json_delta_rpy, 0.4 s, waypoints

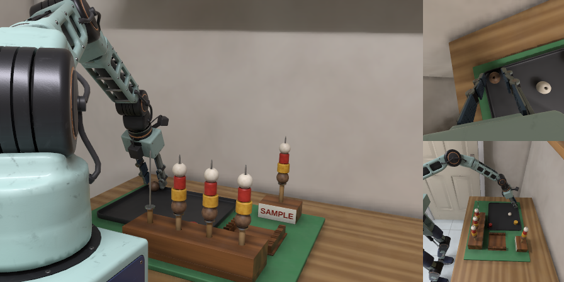R 755 287 874, 50 7 -87, -2 -100 -9, 44. Base. Camera -258 -327 1256, 90 39 -22, 40 -92 3

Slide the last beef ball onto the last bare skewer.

{"arm": {"position": {"x": 0.9, "y": -0.4, "z": -6.0}, "rotation": {"roll": 0.1, "pitch": 0.0, "yaw": 0.1}}, "base": {"forward": -0.1, "left": -0.2, "turn_left": 0.0}}
